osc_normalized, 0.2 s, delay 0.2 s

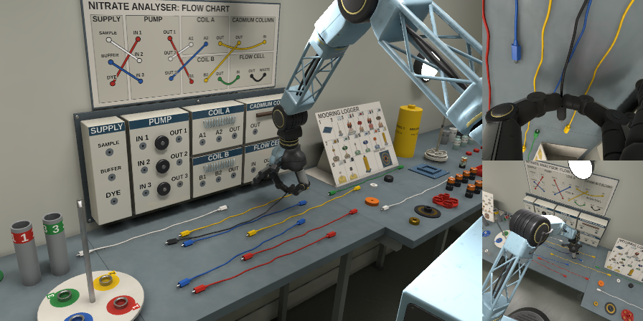R 772 -254 71, 6 -15 -99, 98 18 3, 0, tips 0 -13 159, 30 116 164, 0 8 161, -30 117 164. Base. Camera 13 701 652, 67 -65 -37, -68 -73 3

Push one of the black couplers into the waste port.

[0.017, -0.175, 0.056, 0.008, 0.003, 0.427, 1.00, 0.000, 0.000, 0.000, 0.000, 0.000, 0.000, 0.000, 0.000, 0.000, 0.000, 0.000, 0.000, 0.000, 0.000, 0.000]
